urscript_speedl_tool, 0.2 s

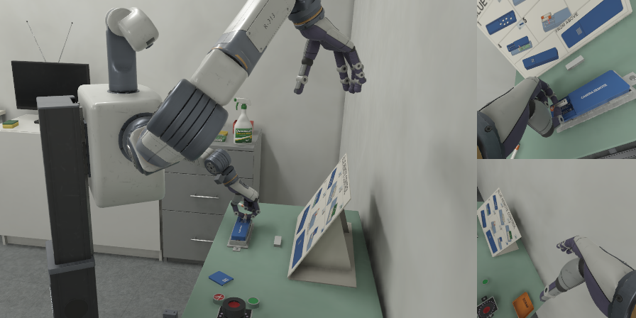R 175 146 926, 0 100 0, 91 0 40, 96, tips 15 -12 123, 21 106 124, 4 106 125, -13 107 122, -28 104 102. L 45 696 1476, 0 100 -2, -100 0 10, 0, tips 18 -35 106, 19 -55 108, 7 -44 64, -10 -42 57, -22 -41 52. Base. Camera 733, 1 31 95, 100 -3 0

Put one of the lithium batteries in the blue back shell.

speedl(in_tool([0.000, 0.000, 0.000, 0.00, 0.00, 0.00]), a=5) # right
rq_move(0) # right
set_thumb([0.000, 0.000, 0.000]) # right
set_index([0.000, 0.000, 0.000]) # right
set_middle([0.000, 0.000, 0.000]) # right
set_ring([0.000, 0.000, 0.000]) # right
set_little([0.000, 0.000, 0.000]) # right
speedl(in_tool([0.002, 0.000, 0.005, 0.00, 0.10, 0.04]), a=5) # left
rq_move(255) # left
set_thumb([0.000, 0.000, 0.000]) # left
set_index([0.000, 0.000, 0.000]) # left
set_middle([0.000, 0.000, 0.000]) # left
set_ring([0.000, 0.000, 0.000]) # left
set_little([0.000, 0.000, 0.000]) # left
set_base([0.000, 0.000, 0.00])
